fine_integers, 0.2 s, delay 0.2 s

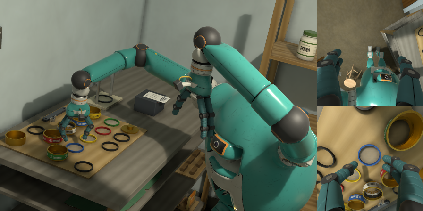R 467 -479 862, 0 -1 -100, 98 -21 0, 58, tips 0 -38 145, 12 37 147, -12 37 147. L 423 120 1205, 0 0 -100, 0 -100 0, 126, tips 0 75 145, 12 -74 147, -12 -74 147. Base. Camera 1266 1095 1774, -55 -74 -39, -83 54 15
46716,-47876,86151,24347,19709,-152,5780,0,-3792,14528,1152,3661,14674,-1152,3735,14679,42308,12036,120475,31406,9,23,12610,0,7514,14544,1151,-7404,14656,-1151,-7404,14655,0,0,0

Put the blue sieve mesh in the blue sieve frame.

46683,-47759,85987,24350,19709,-117,5769,0,-3795,14522,1151,3692,14675,-1151,3699,14676,42328,12051,120457,31401,9,22,12610,0,7514,14544,1152,-7404,14655,-1152,-7404,14655,2,12,-2
